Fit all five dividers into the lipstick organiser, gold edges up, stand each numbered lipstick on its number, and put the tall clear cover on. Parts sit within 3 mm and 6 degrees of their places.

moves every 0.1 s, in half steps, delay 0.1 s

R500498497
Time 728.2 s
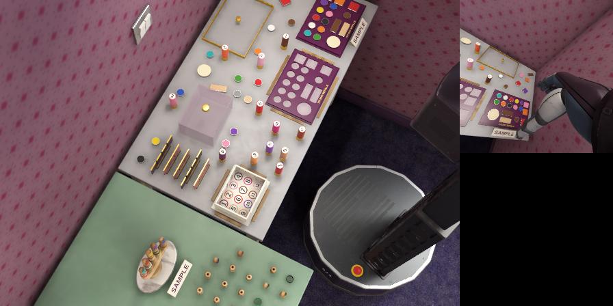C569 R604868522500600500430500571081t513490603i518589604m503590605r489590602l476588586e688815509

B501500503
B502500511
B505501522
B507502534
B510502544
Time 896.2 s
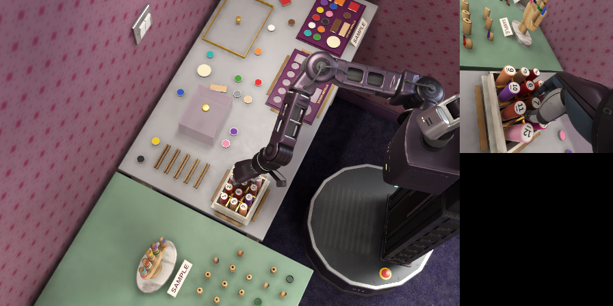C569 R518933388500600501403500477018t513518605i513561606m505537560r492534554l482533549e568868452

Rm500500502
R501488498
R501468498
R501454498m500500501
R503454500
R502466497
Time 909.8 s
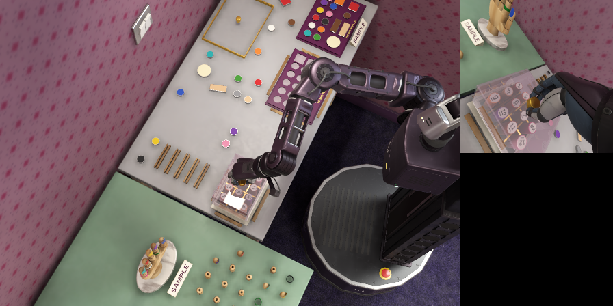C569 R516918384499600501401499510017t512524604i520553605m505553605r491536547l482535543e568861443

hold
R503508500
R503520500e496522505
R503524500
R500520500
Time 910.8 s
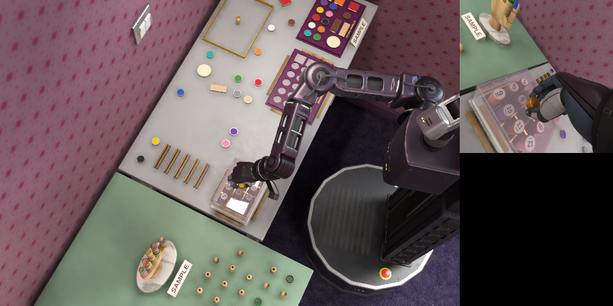C569 R516924384499600501401499510017t512524604i520553605m505553605r491536547l482535543e567868443

hold
R501500498t501507498i499496499m500497499
Rt501500500i500500501m500499500
Rt500498500i500502500m500502500
Rt500496500i500504500m500504500
Rt500493500i500509499m500509500r500500501l500500501
Rr500498505l501498502
Rt500496500i500505500r500499504l500499504
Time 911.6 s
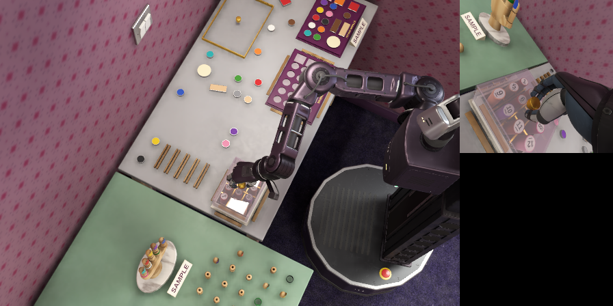C569 R516925384499600501401499510029t512518605i520560605m505560605r492536547l482535543e567868443

Rt500499500r500499503l500499503
R503486500r500500502
R503460500l500500501e505462496
R511436508t501489500i500511500m501511500r500500502l500500501e515428504
R526420522t501482500i500518500m501518500l500500501e527402518
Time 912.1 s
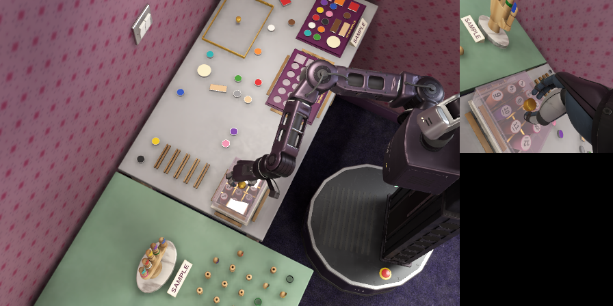C569 R516920384499600501401499510035t512515605i520563605m505563605r492534552l482533547e567865443

R546422542r500500502l501500501e537400540
R562432557l501500501e543416560
R569446564498500499500r500500502l501500501e551424566
R569452564l500500501e555432564
R561458556l500500502e556436552
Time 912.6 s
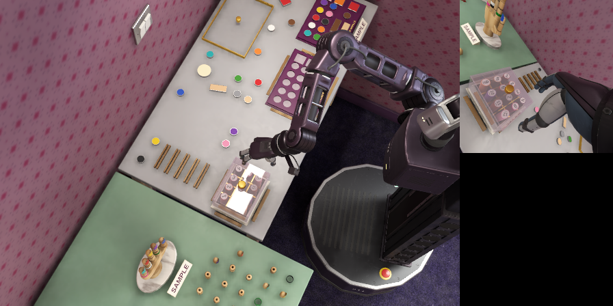C569 R529903397498600500401498510070t513498605i520580605m506581605r492534555l482533548e576843454

R548468543e547454538
R530480527e530474523
hold
hold
R500500497
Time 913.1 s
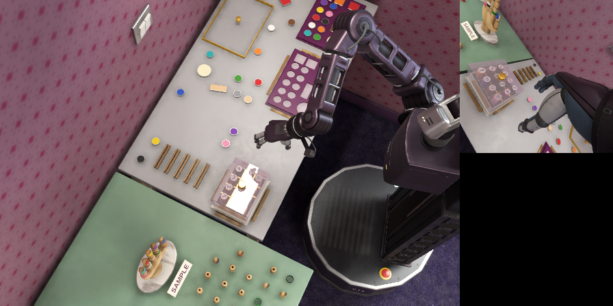C569 R538897405499600500401499510071t513497605i520581605m506581605r492534555l482533550e586832463

hold
hold
hold
hold
hold
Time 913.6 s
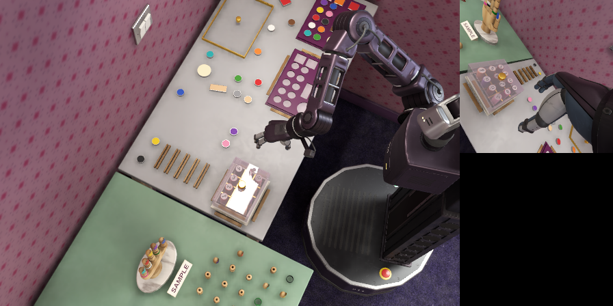C569 R537897405499600500401499510071t513497605i520581605m506581605r492534555l482533550e586832463

hold
hold
hold
hold
hold
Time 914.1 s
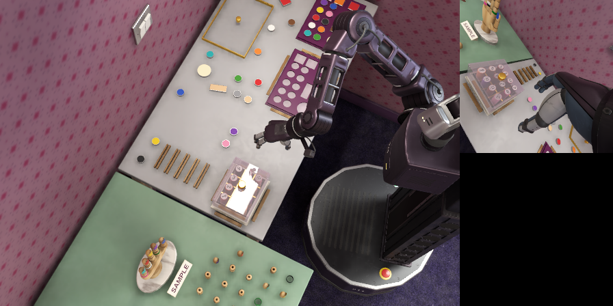C569 R537897405499600500401499510071t513497605i520581605m506581605r492534555l482533550e586832463

done
